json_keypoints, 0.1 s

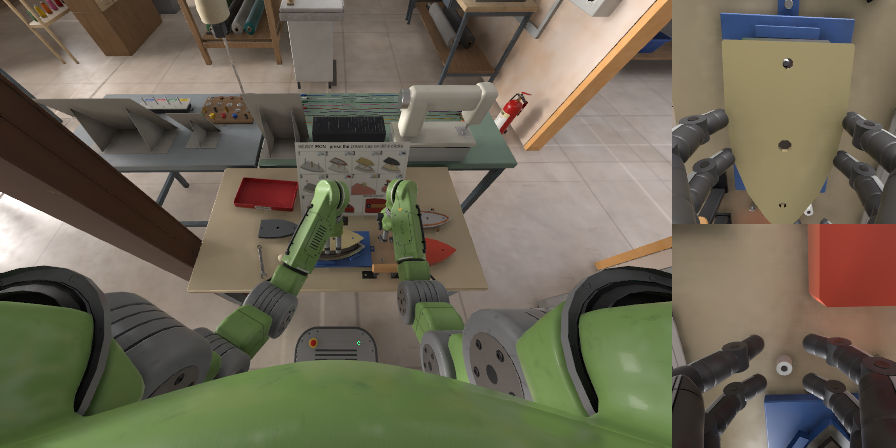R 507 -196 41, 0 0 -100, -100 -1 0, 30, tips 19 -23 147, 18 23 147, -18 23 146, -18 -23 146. L 454 12 101, 0 0 -100, 100 2 0, 89, tips 18 53 147, 18 -51 147, -18 -49 147, -18 51 147. Base. Head 0 60. Camera 100 -1 823, 50 0 -87, 0 -100 0
{"right": {"points": [507.3, -195.5, 161.0, 531.8, -195.6, 40.9, 482.0, -196.1, 41.1], "thumb": [18.7, -22.8, 146.8], "index": [18.4, 23.0, 146.7], "middle": [-18.4, 23.2, 146.4], "ring": [-18.4, -23.2, 146.4]}, "left": {"points": [454.2, 11.2, 221.1, 508.3, 12.9, 101.0, 399.8, 10.3, 101.1], "thumb": [18.4, 53.3, 147.0], "index": [18.4, -51.3, 146.7], "middle": [-18.4, -49.1, 146.9], "ring": [-18.4, 50.6, 146.7]}, "base": [0.0, 0.0, 0.000], "head": [0.001, 1.049]}

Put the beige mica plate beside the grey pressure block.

{"right": {"points": [507.0, -195.5, 161.1, 531.6, -195.7, 41.0, 481.6, -196.2, 41.2], "thumb": [18.7, -22.5, 146.8], "index": [18.4, 22.5, 146.5], "middle": [-18.4, 22.5, 146.2], "ring": [-18.4, -23.1, 146.5]}, "left": {"points": [464.8, 38.5, 227.7, 511.3, 40.1, 107.7, 418.2, 37.8, 107.7], "thumb": [18.4, 42.1, 146.8], "index": [18.4, -32.8, 145.7], "middle": [-18.4, -31.6, 145.9], "ring": [-18.4, 31.4, 145.7]}, "base": [-0.1, 0.0, 0.000], "head": [0.001, 1.047]}
